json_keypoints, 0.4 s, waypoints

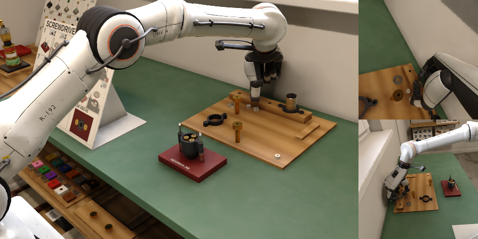R 859 4 32, 0 1 -100, 80 60 0, 17, tips 24 40 155, 25 94 157, 9 62 105, -14 57 93, -30 56 84. Base. Camera -20 -633 566, 58 65 -49, 71 -70 -8
{"arm": {"points": [859.7, 2.8, 151.9, 844.8, -6.9, 31.8, 874.1, 15.0, 32.0], "thumb": [24.3, 39.9, 155.0], "index": [24.6, 93.6, 156.9], "middle": [8.8, 61.8, 105.3], "ring": [-13.8, 57.4, 93.4], "little": [-30.5, 55.7, 84.4]}, "base": [0.0, 0.0, 0.000]}

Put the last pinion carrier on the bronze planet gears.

{"arm": {"points": [859.4, 2.9, 143.9, 846.0, -6.0, 23.8, 872.9, 14.1, 24.0], "thumb": [24.3, 42.9, 155.0], "index": [24.7, 90.4, 156.7], "middle": [8.8, 61.8, 105.5], "ring": [-13.9, 57.7, 93.5], "little": [-29.6, 55.1, 84.4]}, "base": [0.5, -0.2, 0.000]}
